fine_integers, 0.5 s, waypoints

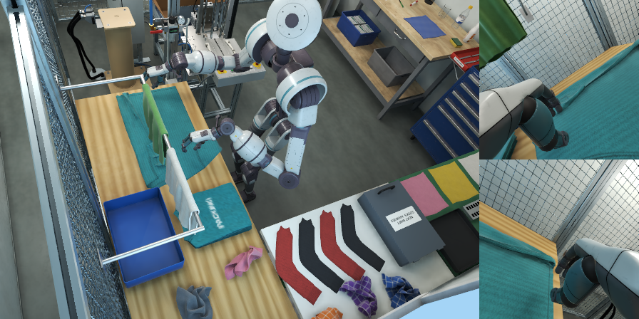R 593 -458 82, 34 -5 -94, 92 -17 34, 34, tips 21 31 153, 30 85 155, 6 86 154. L 504 52 84, 34 -2 -94, -94 4 -34, 46, tips 21 -25 153, 30 -91 154, 6 -91 155. Base. Camera 968 1044 1669, -36 -44 -82, -90 39 19
59285,-45839,8233,21923,18360,3302,3426,2134,3082,15325,2980,8525,15455,603,8571,15440,50374,5154,8429,-19871,20840,-3642,4622,2121,-2457,15325,3019,-9099,15424,574,-9138,15492,0,0,0

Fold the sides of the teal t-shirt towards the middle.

46451,-45394,5640,23726,19833,748,3283,2130,3133,15328,2980,8452,15457,601,8467,15393,38141,5066,5558,-20747,23055,-750,4635,2120,-2436,15325,3023,-9102,15422,575,-9142,15488,8,0,0
